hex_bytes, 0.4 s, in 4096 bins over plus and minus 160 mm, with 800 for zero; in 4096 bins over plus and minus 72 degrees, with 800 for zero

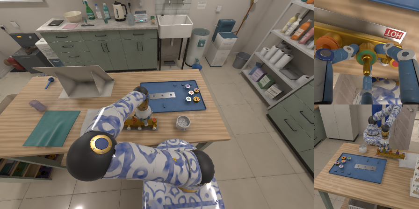R -79 646 345, 0 100 0, 96 0 -28, 33, tips 0 -24 145, 21 13 146, -20 14 145. Base. Head -4 54. Camera 1588, 0 81 59, 100 0 0

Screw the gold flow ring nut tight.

8057FB8027FA8059EFDFB800800800800800800800800800800800800800800
